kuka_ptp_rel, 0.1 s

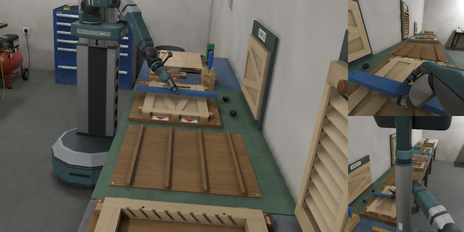R joints -47 72 64 -9 55, 572 606 52, -7 66 -75, 99 11 1, 18, tips 16 24 124, 16 69 125, 7 44 63. Torso joints 692. Base. Camera 2384 768 643, -92 -8 -37, -12 99 8

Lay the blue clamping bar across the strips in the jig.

PTP_REL {A1 0.10, A2 0.30, A3 -0.36, A4 0.07, A5 -0.06}
GRIP(2.8)
